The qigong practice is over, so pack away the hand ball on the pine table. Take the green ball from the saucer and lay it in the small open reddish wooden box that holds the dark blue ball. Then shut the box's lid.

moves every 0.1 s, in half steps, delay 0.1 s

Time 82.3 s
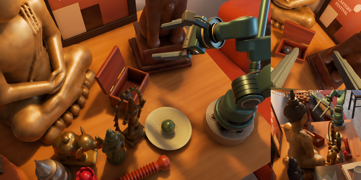C558 R513631371435562543530469590080

hold
R501504496493504500500
R503512488481510500494
R507524478462522499500
R510536466443536499500
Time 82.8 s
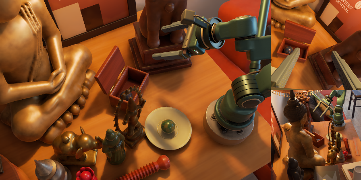C558 R513632370436565542533474591074

R514546457430548497500
R514550449424556496500
R516552446423562493500
R515552443426566490495
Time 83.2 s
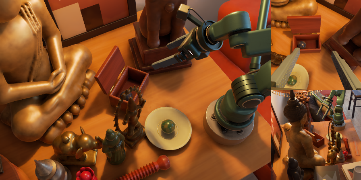C558 R515640363447580529557508582074

R517550442429570488500
R517550442434572484500
R516548439438574481500
R518546435444578480496
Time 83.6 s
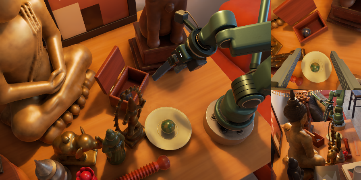C558 R519649353465593511588529539069

R520544429448582481500
R519542424455586481495
R517550425464590479500
R514564430472592477500
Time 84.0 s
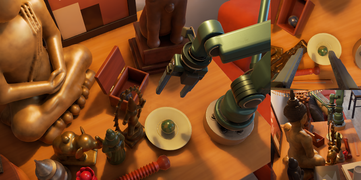C558 R521656342476597499597523493060

R512578446480586475500
R505584463488572478500
R501574479493554481500
R498552492499534487500
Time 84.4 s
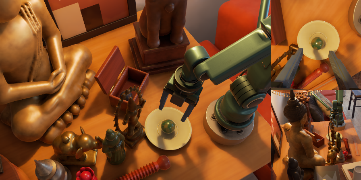C558 R523669333489599497585508447060

R499530497500518493500
hold
hold
hold
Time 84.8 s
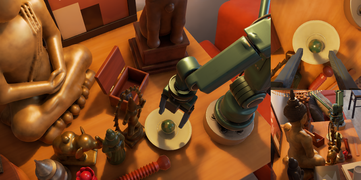C558 R523674333494600498578504438060

R500502500
R498512499
R497528498499500502500
R494544498
R494558498
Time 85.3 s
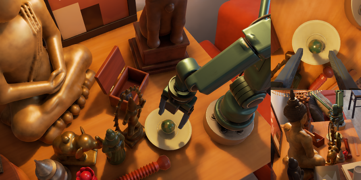C558 R523676333493600498578504438060

R494558498
R497552498499500502500
R497536498
R498520499
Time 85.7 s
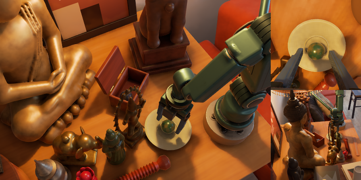C558 R522685332493600498578504438060

hold
hold
hold
R500500500500500500474
